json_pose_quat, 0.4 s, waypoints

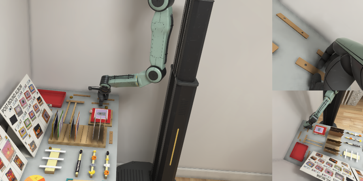R 346 -236 -2, 0 0 -100, 3 -100 0, 5, tips 22 38 129, 24 72 131, 8 53 82, -13 48 73. Base. Camera 326 1595 1071, -10 -88 -46, -99 5 12
{"arm": {"position": [0.346, -0.236, -0.002], "rotation": [0.002, -1.000, -0.013, 0.000], "gripper": 0.005, "thumb": [0.022, 0.038, 0.129], "index": [0.024, 0.072, 0.131], "middle": [0.008, 0.053, 0.082], "ring": [-0.013, 0.048, 0.073]}, "base": [0.000, 0.000, 0.000]}

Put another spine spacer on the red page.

{"arm": {"position": [0.353, -0.232, 0.028], "rotation": [0.002, -0.999, -0.037, 0.000], "gripper": 0.000, "thumb": [0.023, 0.044, 0.126], "index": [0.025, 0.066, 0.129], "middle": [0.008, 0.053, 0.078], "ring": [-0.013, 0.050, 0.068]}}
